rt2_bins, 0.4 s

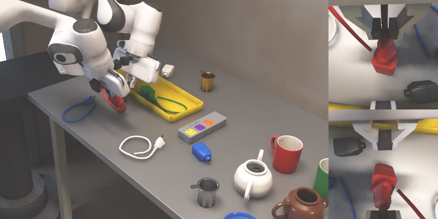R 605 211 126, -10 34 -94, 98 17 -4, 9. L 591 302 123, 6 -35 -93, -99 -17 0, 0. Camera 1733 -436 861, -67 52 -53, 60 80 4

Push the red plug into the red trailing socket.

0 127 131 129 129 128 128 255 128 125 128 128 128 128 255
